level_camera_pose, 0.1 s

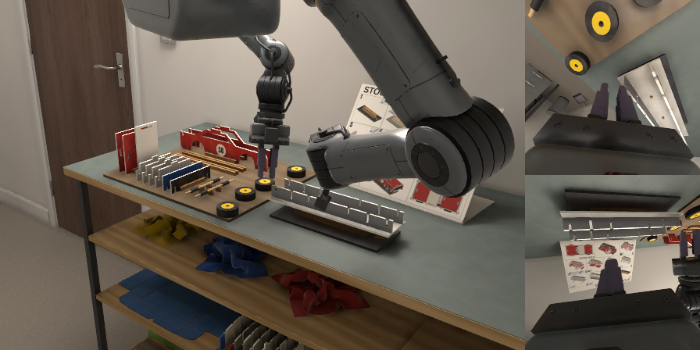R 182 429 1092, 28 56 78, -94 0 34, 0. L 10 502 1293, -8 96 -27, 99 11 11, 18. Base. Camera 610, 0 37 93, 100 0 0
R546607523528556578406500534000 L503625573492596473599511511018 B500500500

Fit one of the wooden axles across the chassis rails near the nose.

L496626578489594469599510495018
